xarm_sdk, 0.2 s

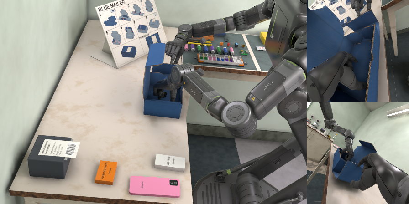R 432 -200 903, 20 65 -73, 22 70 68, 34, tips 15 13 125, 15 81 125, 6 44 74, -10 41 66, -22 39 59. L 453 24 837, 0 0 -100, -57 82 0, 51, tips 14 -2 124, 14 -91 126, 6 -44 73, -10 -40 65, -21 -40 58. Base. Camera 495 1343 1694, 0 -84 -55, -99 -6 9
right.set_servo_cartesian([432.3, -200.1, 903.5, 136.9, -0.4, 162.7])
right.set_gripper_position(302)
right.move_thumb(14.8, 13.3, 124.6)
right.move_index(14.9, 80.9, 125.4)
right.move_middle(6.4, 43.7, 73.9)
right.move_ring(-9.7, 40.7, 65.5)
right.move_little(-21.7, 38.9, 59.2)
left.set_servo_cartesian([452.7, 24.5, 836.6, -179.8, 0.0, -145.4])
left.set_gripper_position(448)
left.move_thumb(14.0, -2.0, 124.4)
left.move_index(13.8, -91.4, 125.8)
left.move_middle(6.1, -43.8, 72.8)
left.move_ring(-9.8, -40.5, 64.6)
left.move_little(-21.3, -39.6, 58.2)
base.move(0.0, 0.0, 0.0)

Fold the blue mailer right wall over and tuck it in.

right.set_servo_cartesian([435.0, -174.4, 911.8, 139.1, -0.4, 164.7])
right.set_gripper_position(298)
right.move_thumb(14.6, 13.2, 124.6)
right.move_index(15.2, 80.6, 125.4)
right.move_middle(6.4, 43.7, 74.0)
right.move_ring(-9.8, 40.7, 65.4)
right.move_little(-21.2, 39.3, 58.4)
left.set_servo_cartesian([448.3, 28.2, 818.2, -181.1, -0.1, -145.6])
left.set_gripper_position(486)
left.move_thumb(14.5, 0.4, 124.7)
left.move_index(14.8, -94.5, 125.6)
left.move_middle(6.1, -43.9, 72.0)
left.move_ring(-9.9, -40.4, 63.8)
left.move_little(-21.0, -39.7, 58.3)
